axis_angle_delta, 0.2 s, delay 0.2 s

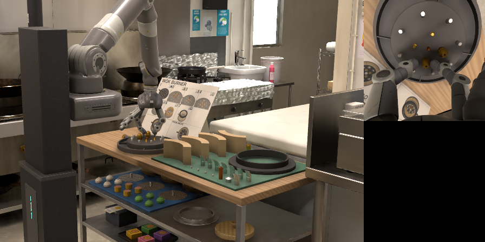R 499 301 76, -3 2 -100, -86 51 3, 25, tips 0 -25 176, 30 124 157, 0 23 178, -30 125 157. Camera -743 -1751 632, 56 80 -21, 82 -57 1

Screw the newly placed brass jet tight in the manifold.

position: 0.0 0.1 -0.3; rotation: 0.00 0.03 1.00 43.1; gripper: 0.1; thumb: 0.0 1.2 -0.3; index: 0.0 -0.7 0.6; middle: 0.0 -1.6 -0.5; ring: 0.0 -0.7 0.6
